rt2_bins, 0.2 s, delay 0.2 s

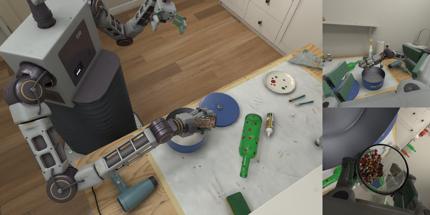R 666 -58 141, 65 64 -41, -8 60 80, 63. L 445 197 374, 44 -90 -7, -83 -43 35, 112. Camera 658 -592 1018, -18 52 -83, 96 27 -4

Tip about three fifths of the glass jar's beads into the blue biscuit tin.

0 127 128 128 129 124 128 131 128 128 128 128 128 128 0
